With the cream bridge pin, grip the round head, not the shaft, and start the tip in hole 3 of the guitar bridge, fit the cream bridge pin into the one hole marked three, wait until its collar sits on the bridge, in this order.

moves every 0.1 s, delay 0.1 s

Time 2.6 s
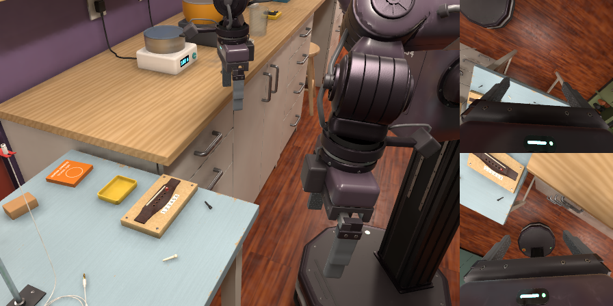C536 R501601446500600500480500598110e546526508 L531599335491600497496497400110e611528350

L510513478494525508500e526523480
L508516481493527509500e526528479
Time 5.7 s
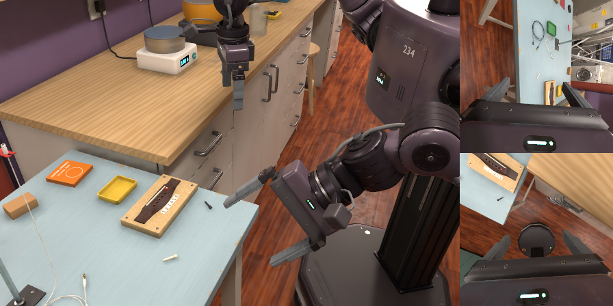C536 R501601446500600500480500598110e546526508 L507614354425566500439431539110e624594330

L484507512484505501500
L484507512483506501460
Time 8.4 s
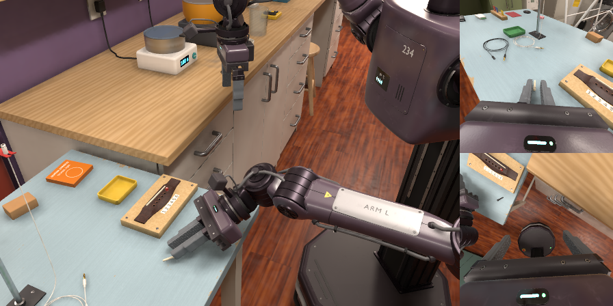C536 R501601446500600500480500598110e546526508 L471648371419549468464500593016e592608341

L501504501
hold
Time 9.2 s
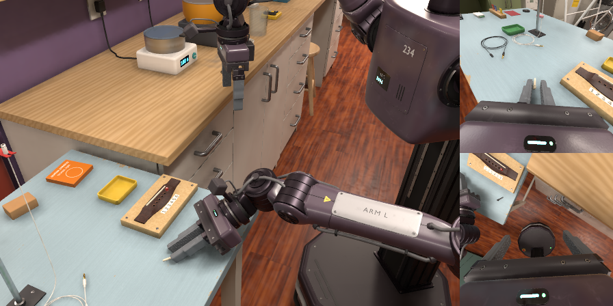C536 R501601446500600500480500598110e546526508 L471648371418548468464500593016e592608341

hold
L501503502
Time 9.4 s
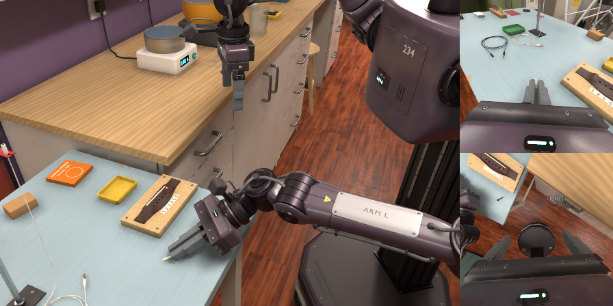C536 R501601446500600500480500598110e546526508 L471648371418548468464500593006e592608341

L501501502
L501499502
L501494502
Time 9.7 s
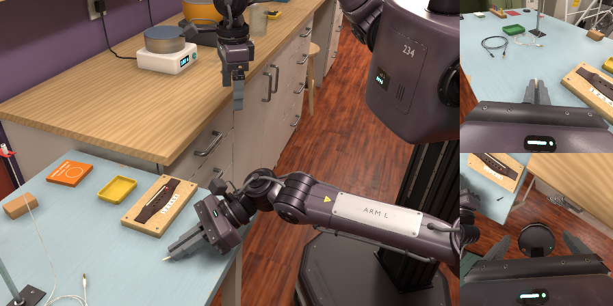C536 R501601446500600500480500598110e546526508 L471648371418548468464500593006e592608341

L501487502
L501484501
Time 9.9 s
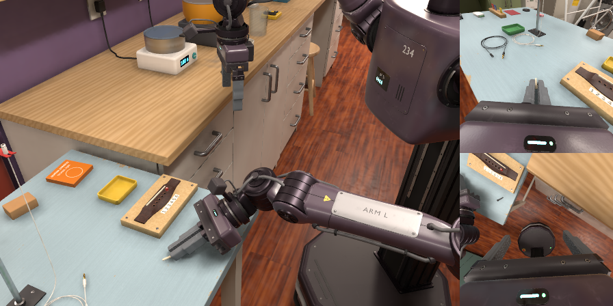C536 R500601446500600500480500598110e546526508 L471648371419549469464500593006e592608341

L501485501
L501489501
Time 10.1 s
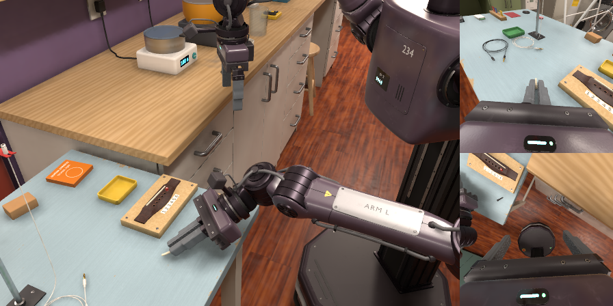C536 R501601446500600500480500598110e546526508 L471644372419549469464500593006e592608341

hold
hold
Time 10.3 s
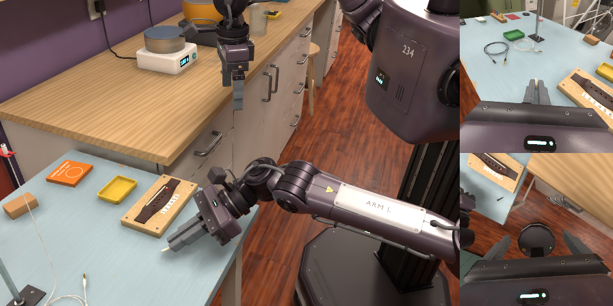C536 R501601446500600500480500598110e546526508 L471642372419549469464500593006e592608341

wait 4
L500499501
hold
hold
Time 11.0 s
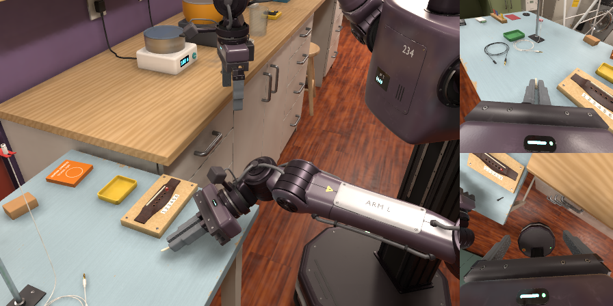C536 R501601446500600500480500598110e546526508 L471642371419549469464500593006e592608341

hold
L501496501503497500500
L501493501507493499500
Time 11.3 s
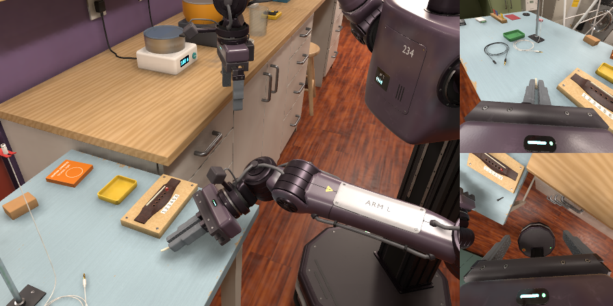C536 R501601446500600500480500598110e546526508 L471642371419549469464500593006e592608341

L500493502511490498500
L500492503513489497500
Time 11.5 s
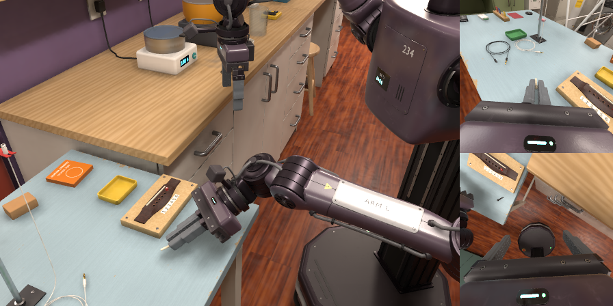C536 R501601446500600500480500598110e546526508 L471641371421551467459495591006e591609343

L500492504513488497500
L499492505513487497500
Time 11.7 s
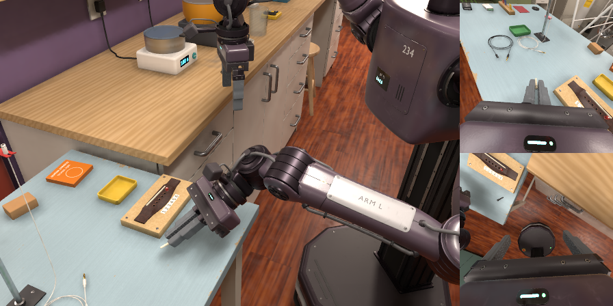C536 R501601446500600500480500598110e546526508 L471639372425557466450485585006e586617349

L499492507513487497500
L499492508513488497500
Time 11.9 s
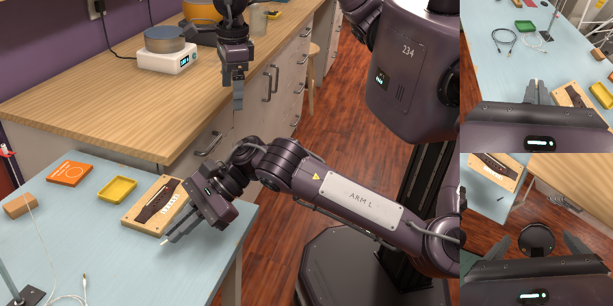C536 R501601446500600500480500598110e546526508 L470637373430562465441478578006e582622357

L498494509513488497500
L498494510513487498500
